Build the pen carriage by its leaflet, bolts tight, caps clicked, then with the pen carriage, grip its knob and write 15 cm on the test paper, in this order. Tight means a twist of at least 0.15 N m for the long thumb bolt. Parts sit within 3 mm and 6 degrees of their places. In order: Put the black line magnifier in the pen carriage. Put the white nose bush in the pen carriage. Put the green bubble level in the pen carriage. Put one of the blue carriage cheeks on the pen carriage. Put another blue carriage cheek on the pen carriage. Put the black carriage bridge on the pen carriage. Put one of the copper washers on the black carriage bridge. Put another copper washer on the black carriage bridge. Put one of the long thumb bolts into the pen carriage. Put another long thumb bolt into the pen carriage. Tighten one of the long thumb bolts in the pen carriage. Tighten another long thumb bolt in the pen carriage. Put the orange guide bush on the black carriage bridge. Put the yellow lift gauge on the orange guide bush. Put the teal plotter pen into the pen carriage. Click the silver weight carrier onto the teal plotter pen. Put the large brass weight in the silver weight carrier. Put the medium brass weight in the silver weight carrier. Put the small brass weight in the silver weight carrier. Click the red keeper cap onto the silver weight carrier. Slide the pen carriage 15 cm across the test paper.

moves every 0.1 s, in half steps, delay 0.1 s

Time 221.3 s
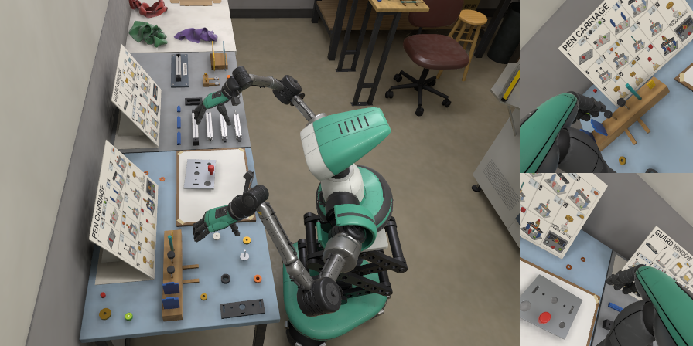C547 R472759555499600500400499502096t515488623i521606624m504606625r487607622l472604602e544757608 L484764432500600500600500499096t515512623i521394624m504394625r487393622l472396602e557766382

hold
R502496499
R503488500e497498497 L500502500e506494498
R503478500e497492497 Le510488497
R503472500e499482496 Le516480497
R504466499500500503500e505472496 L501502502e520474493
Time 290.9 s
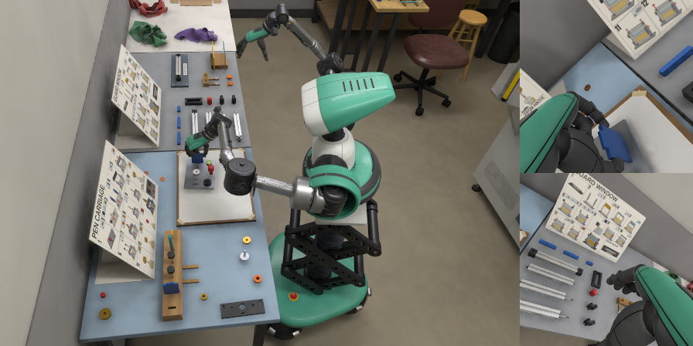C547 R508739641500600500401500513096t515488623i521606624m504606625r487607622l472604602e593749643 L453806556501600501600499503029t515484624i515424625m506455563r489457556l478459551e499746474

Lt500501500i500498500
Lt500502500i500498500
Lt500505500i500495500m500501504r500502503l500500502
Lt500504500m500502507r501503504l500501503
Lt500502500m500501508r500502506l501502506
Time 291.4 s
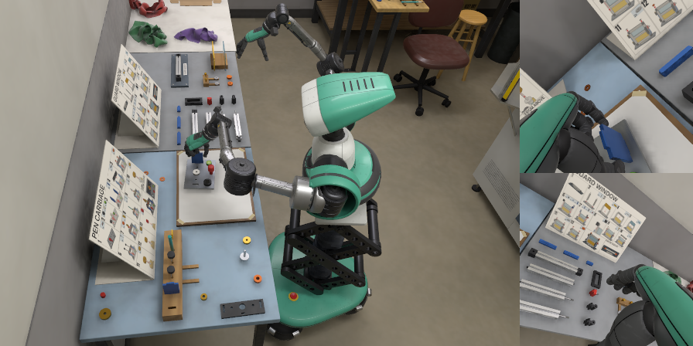C547 R508739640500600500401500513096t515488623i521606624m504606625r487607622l472604602e593749643 L453806556501600501600499503035t515488624i515420625m506456565r490458558l478459552e499746474

Lm500500506r500500504
L502490499m500499504r500500503l500500503
L502476499r500500502l500500502
L500462497m500500502r500500502
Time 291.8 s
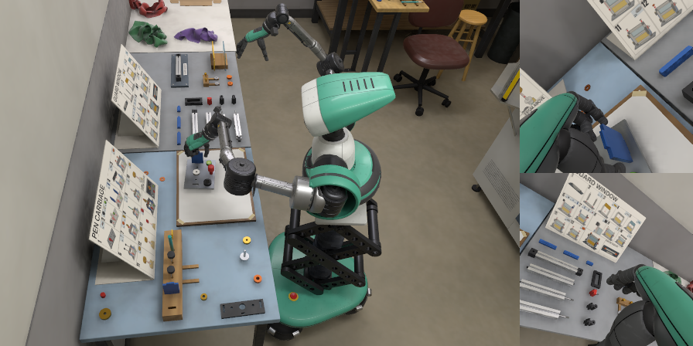C547 R508739640500600500401500513096t515488623i521606624m504606625r487607622l472604602e593749643 L453805556501600501600499503037t515489624i515418625m506457572r490459563l478460557e499746473

L499454490r500500502l501501502
L498456467r500500502l501500501e498470470
L497466434500498500500
L496476406i500499500
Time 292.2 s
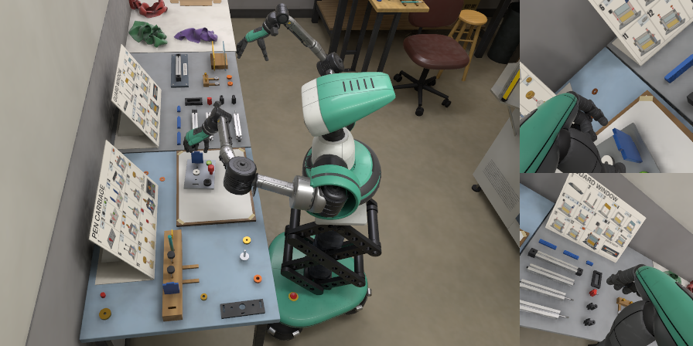C547 R508739641500600500401500513096t515488623i521606624m504606625r487607622l472604602e593749643 L453796552501600501600499503037t515489624i515418625m506457574r490460565l479461559e499741467

L496480390499498498500
L495478386499498498500t500501500e509488396
L495478386e517488394
L497480385499498498500i500499500e524490396
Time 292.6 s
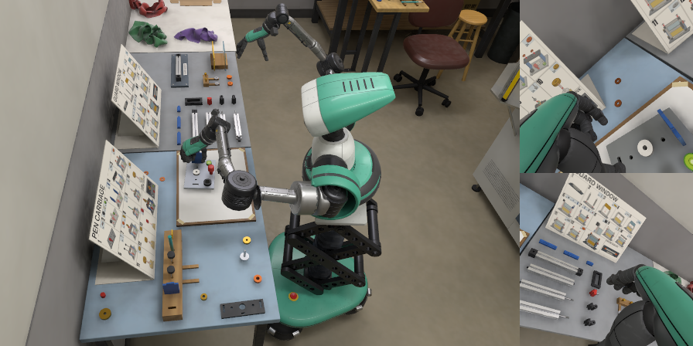C547 R508739640500600500401500513096t515488623i521606624m504606625r487607622l472604602e593749643 L453793534501600501600499504037t515489624i515417625m506457574r490460566l479461559e499739451

L497480385499498498500e531496398
L497482385e538496402
L495482386500498500500
L497486385t500501500
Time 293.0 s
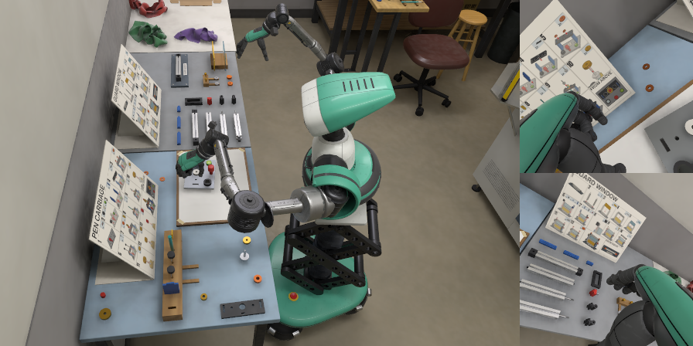C547 R508739640500600500401500513096t515488623i521606624m504606625r487607622l472604602e593749643 L452788508501600501600499506038t515490624i515417625m506457574r490460566l479461559e508738425

L497488385498496501500
L495490383
L494490385e563512426
L495494386499498498500i500499500e563510436
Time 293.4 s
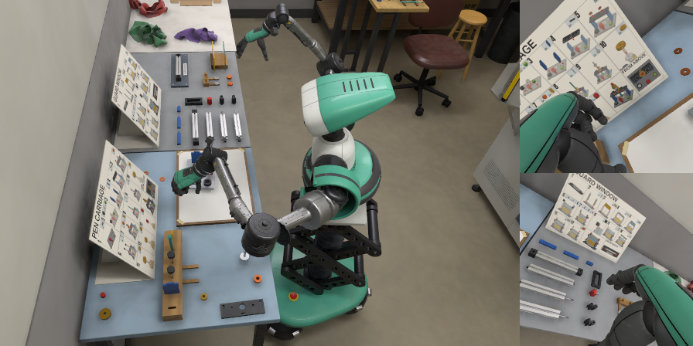C547 R508739640500600500401500513096t515488623i521606624m504606625r487607622l472604602e592749643 L452786484500600501600500508039t515490624i515417625m506457574r490460566l479461559e520741409

L495496386e566512442
L497498385
L495500383498498501500
L495502383498496501500
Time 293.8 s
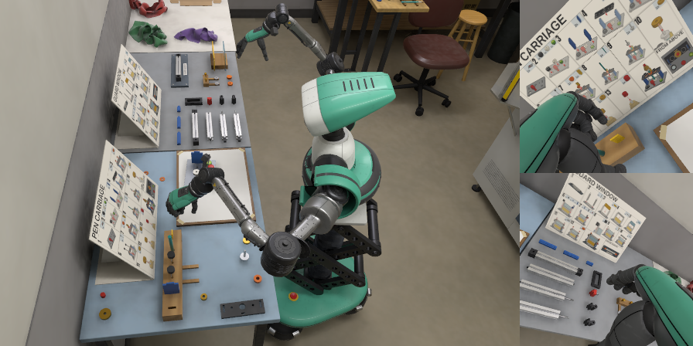C547 R508739640500600500401500513096t515488623i521606624m504606625r487607622l472604602e593749643 L451785464501600501600499508039t515491624i515416625m506457574r490460566l479461559e530743400

L495504383
L497506385
L497506385498498501500
L497506385498496501500
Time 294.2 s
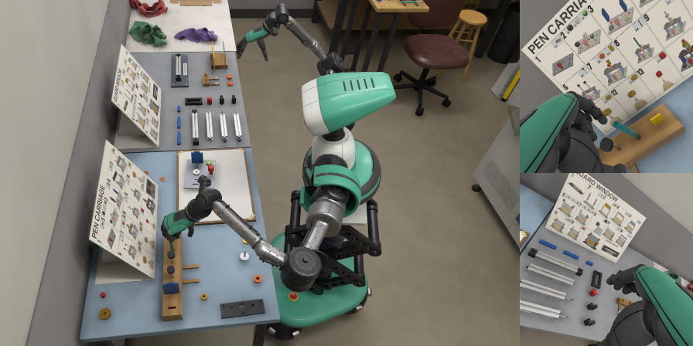C547 R508739640500600500401500513096t515488623i521606624m504606625r487607622l472604602e593749643 L451787438500600501600500510039t515491624i515416625m506457574r490460566l479461559e546749391

L495508383
L495508392500498500500
L495508402499498498500
L498508423
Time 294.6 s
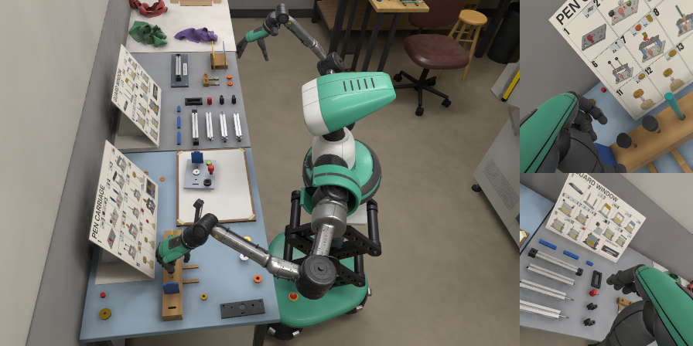C547 R508739640500600500401500513096t515488623i521606624m504606625r487607622l472604602e593749643 L450788418500600500599500512039t515491624i515416625m506457574r490460566l479461559e553751389

L499510446498498501500
L500508472
L500506487
hold
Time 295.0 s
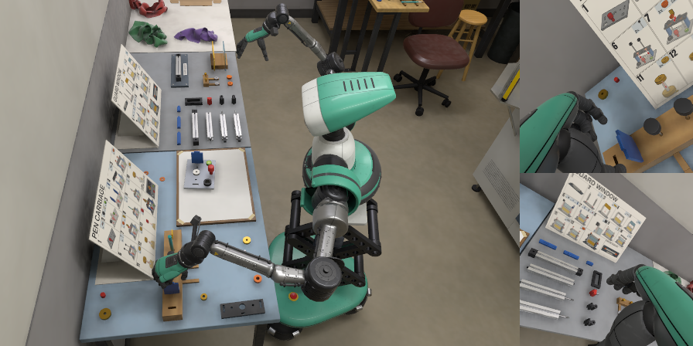C547 R508739640500600500401500513096t515488623i521606624m504606625r487607622l472604602e593749643 L450790406500600500599500513039t515491624i515416625m506457574r490460566l479461559e556752388

hold
hold
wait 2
L500498503
hold
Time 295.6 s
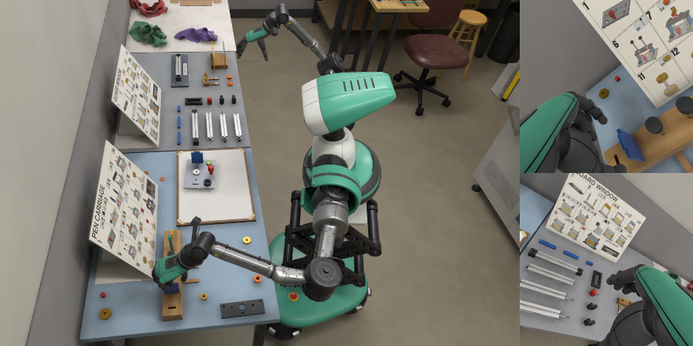C547 R508739640500600500401500513096t515488623i521606624m504606625r487607622l472604602e593749643 L450790406500600500599500513039t515491624i515416625m506457574r490460566l479461559e556752388

hold
hold
L498510501500498500500
L495522504
L497530505500498500500
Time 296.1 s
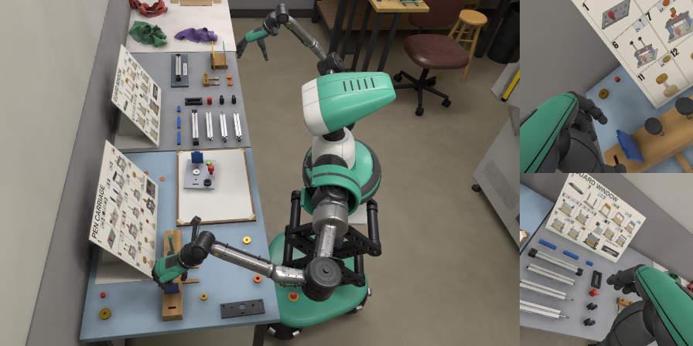C547 R508739640500600500401500513096t515488623i521606624m504606625r487607622l472604602e593749643 L450791406500600500599500513039t515491624i515416625m506457574r490460566l479461559e556752388

L498532504
L498532501
L500532500
L500528500
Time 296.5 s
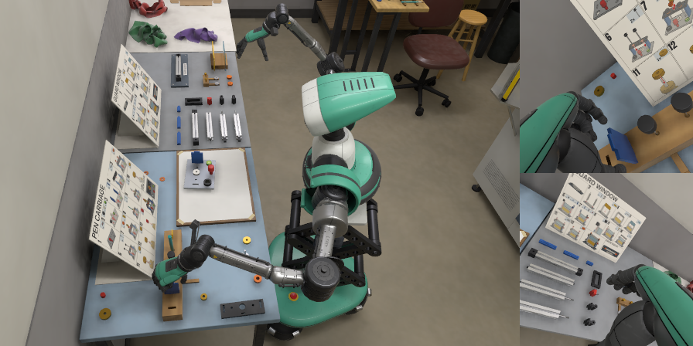C547 R508739640500600500401500513096t515488623i521606624m504606625r487607622l472604602e593749643 L449797407500600500599500514039t515491624i515416625m506457574r490460566l479461559e555752388

L503524500
L502512499
L502504499
hold
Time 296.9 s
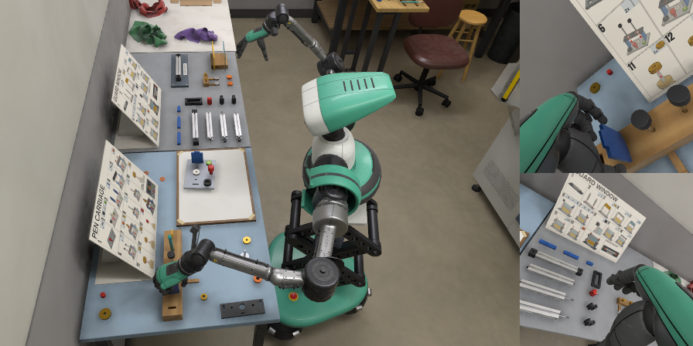C547 R508739640500600500401500513096t515488623i521606624m504606625r487607622l472604602e593749643 L449802407500600500599500514039t515491624i515416625m506457574r490460566l479461559e556753388

L500500500t500498500i500503500
Lt500492500i500509500
Lt500488500i500512500
Lt500489500i500511500
Lt500502500i500501500
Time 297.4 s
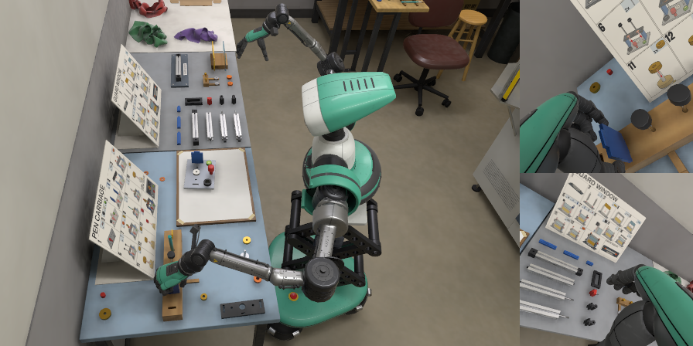C547 R508739640500600500401500513096t515488623i521606624m504606625r487607622l472604602e593749643 L449802407500600500599500514029t515484624i515423625m506457574r490460566l479461559e556753388

Lt501495499i501508499m500500499r500500499l500500499
Lt501487498i502516497m500500497r500500497l500500497
Lt502481496i503519496
Lm500500497r500500497
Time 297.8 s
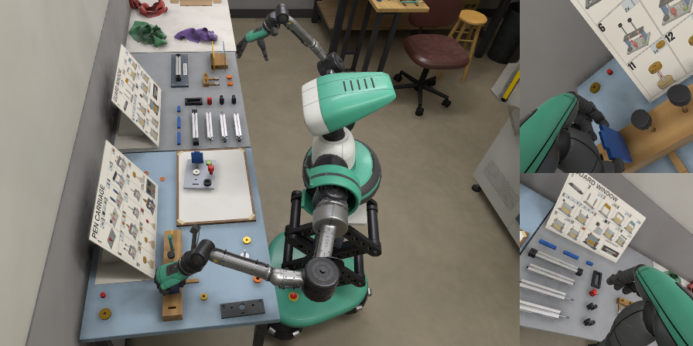C547 R508739640500600500401500513096t515488623i521606624m504606625r487607622l472604602e593749643 L449802407500600500599500514028t515483624i515425625m506457573r490460565l479461558e555753388

Lt501479496i502521495m500500497r500500497l501499498
Lm500500497l501499498
Lm500500497r500500497l501499498
Lm500500497l500500498
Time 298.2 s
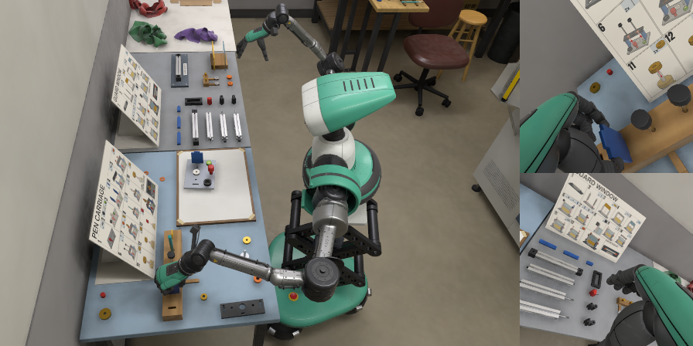C547 R508739640500600500401500513096t515488623i521606624m504606625r487607622l472604602e593749643 L449802407500600500599500514027t515482624i515425625m506457569r490460561l479460555e555753388

Lm500500497r500499497l500500498
L500490500
L500476500m500500497r500499498l500499498
L500452500
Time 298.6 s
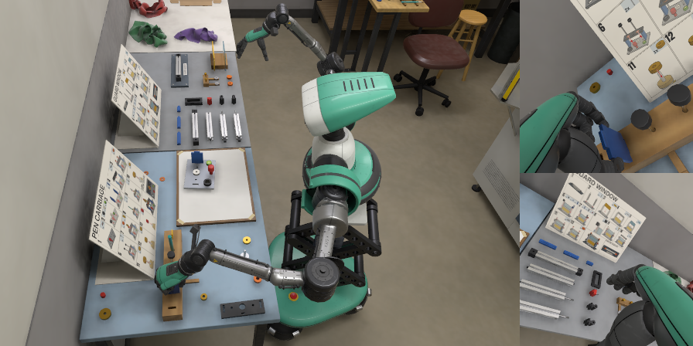C547 R508739640500600500401500513096t515488623i521606624m504606625r487607622l472604602e593749643 L449802407500600500599500514027t515482624i514425625m506457566r490459558l479459553e555753388

L500428500
L502412512500502500500m500499499r500499499
L507408533
L516426562500504500500
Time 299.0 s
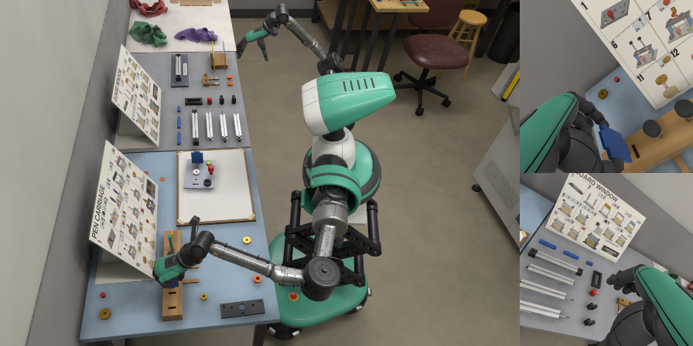C547 R508739640500600500401500513096t515488623i521606624m504606625r487607622l472604602e593749643 L449787408500600500599500513027t515482624i514425625m506456563r490458556l478459551e554751389

L525460591
L531488608500504500500
L532500615
L530504613502504499500
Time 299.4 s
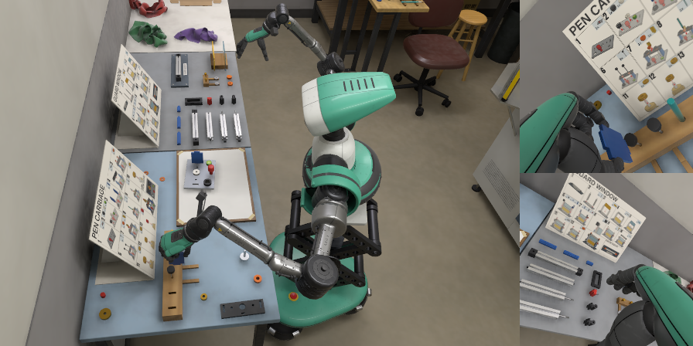C547 R508739640500600500401500513096t515488623i521606624m504606625r487607622l472604602e593749643 L454779426499600499599501511027t515482624i514425625m506456563r490458556l478459551e551750389

L529508614
L526510614502504499500e453488516
L522510615e443482522
L518512614500504500500
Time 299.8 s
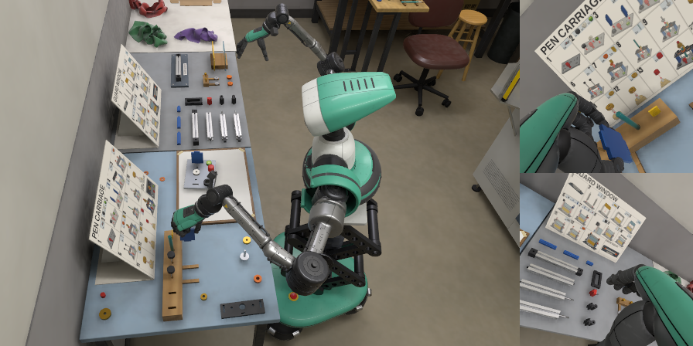C547 R508739640500600500401500513096t515488623i521606624m504606625r487607622l472604602e593749643 L459781449499600500600501509027t515482624i514425625m506456563r490458556l478459551e542748393

L513518615
L509518616502504499500
L503522615
L499524613e419488566
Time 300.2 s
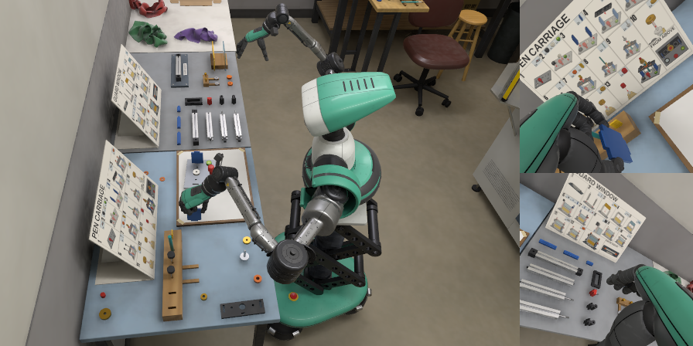C547 R508739640500600500401500513096t515488623i521606624m504606625r487607622l472604602e593749643 L461784472500600500600501507027t515482624i514425625m506456563r490458556l478459551e527746402

L495526615500504500500e421488574
L491526613e427492581
L487530611e430500588
L485532609501502502500e439504589
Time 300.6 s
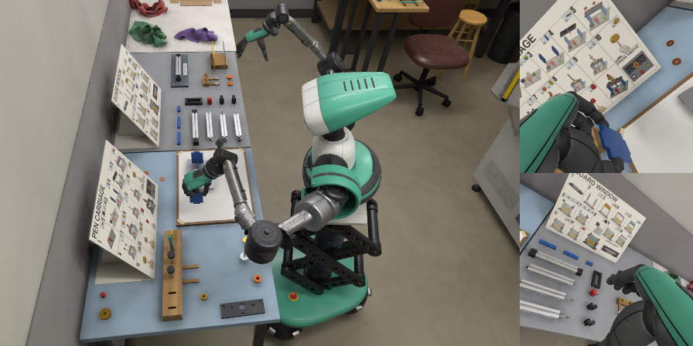C547 R508739640500600500401500513096t515488623i521606624m504606625r487607622l472604602e593749643 L459790495500600500600500505027t515482624i514425625m506456563r490458556l478459551e511744418

L484532611501504502500e445508593
L486530604e455510593
L488528594501502502500e464512588
L490524574501502502500e476510570
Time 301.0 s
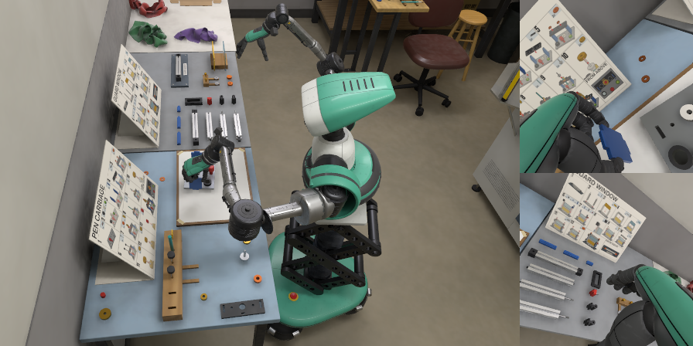C547 R507739641500600500401500513096t515488623i521606624m504606625r487607622l472604602e593749643 L456796517500600500600500504027t515482624i514425625m506456563r490458556l478459551e502746437

L493522551
L495514525
hold
L500500500
